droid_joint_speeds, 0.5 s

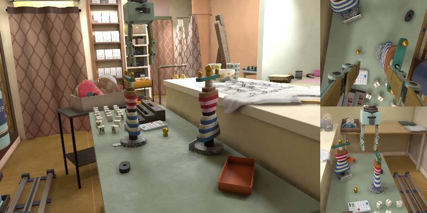R joints 16 36 100 0 43 -110, 781 -213 381, 2 0 -100, -100 -7 -2, 68. Torso joints 254. Base. Camera 503 -1323 416, 29 93 -22, 95 -31 -4

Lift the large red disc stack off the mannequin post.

[0.07, -0.13, 0.26, -0.01, -0.13, 0.07, 0.62, 0.000, 0.000, 0.000, 0.000]
